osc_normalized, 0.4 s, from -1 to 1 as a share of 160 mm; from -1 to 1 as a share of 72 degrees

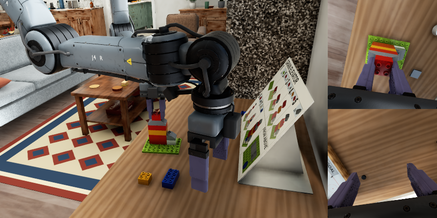R 601 -240 958, 0 0 -100, 0 100 0, 94. L 288 68 869, 0 0 -100, 94 35 0, 30. Base. Camera 743 -628 1266, -48 78 -41, 86 50 -5

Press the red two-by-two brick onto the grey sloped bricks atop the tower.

[0.000, 0.000, 0.000, 0.000, 0.000, 0.000, -1.00, 0.009, -0.003, 0.037, 0.000, 0.000, 0.000, 0.04, 0.000, 0.000, 0.000]
